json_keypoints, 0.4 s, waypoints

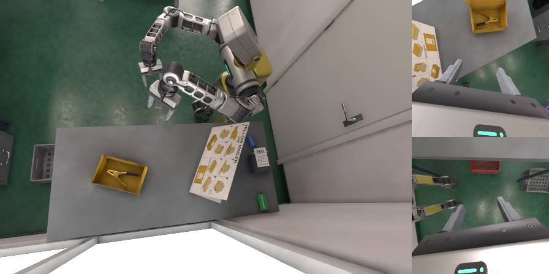R 490 -93 192, 0 32 -95, 100 2 1, 73. L 536 180 436, 28 15 -95, 59 -81 5, 78. Base. Camera 633 531 1268, -27 -21 -94, -92 34 19
{"right": {"points": [490.0, -131.9, 305.4, 443.5, -93.8, 191.6, 536.6, -92.2, 192.2]}, "left": {"points": [502.8, 162.1, 550.4, 565.0, 140.4, 438.8, 507.1, 219.4, 434.2]}, "base": [0.0, 0.0, 0.000]}

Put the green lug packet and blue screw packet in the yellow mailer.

{"right": {"points": [489.9, -131.8, 305.7, 443.3, -93.8, 191.9, 536.4, -92.2, 192.4]}, "left": {"points": [502.6, 162.9, 551.1, 564.7, 141.2, 439.5, 507.4, 220.6, 435.1]}, "base": [0.0, 0.0, 0.206]}
